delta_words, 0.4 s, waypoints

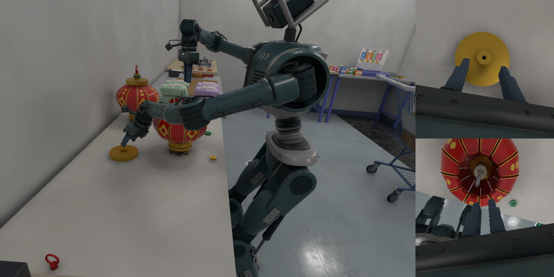R -73 217 1092, 1 100 0, -48 0 87, 14. L -311 481 974, -52 82 24, 43 0 90, 52. Base. Camera 1319, 3 41 91, 100 -8 0

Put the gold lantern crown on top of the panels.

R right 0 tipaway 0 L left 27 down 41 away 12 tipaway 0 B500500500
